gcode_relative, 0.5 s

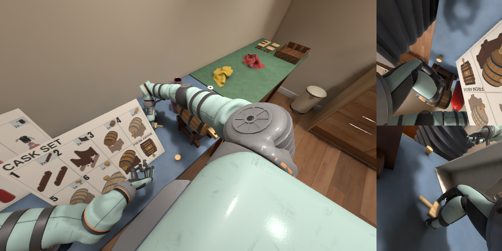R 490 -276 17, -6 -4 -100, -63 78 1, 34, tips 13 7 105, 13 71 106, 5 37 62. L 291 -89 154, 74 -65 -18, 59 49 64, 0, tips 18 -37 67, 15 -40 104, 5 -37 63. Base. Head -49 52. Camera 77 -58 625, 36 -47 -81, -75 -66 5

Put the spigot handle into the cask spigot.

T1 G91 G1 X-0.5 Y0.3 Z-4.3 A0.0 B0.0 C0.0 S36.7
T1 M100 (thumb) -1.0 -8.6 -0.9
T1 M100 (index) -0.4 11.5 -0.8
T1 M100 (middle) -0.1 0.0 0.5
T2 G91 G1 X0.0 Y0.6 Z0.1
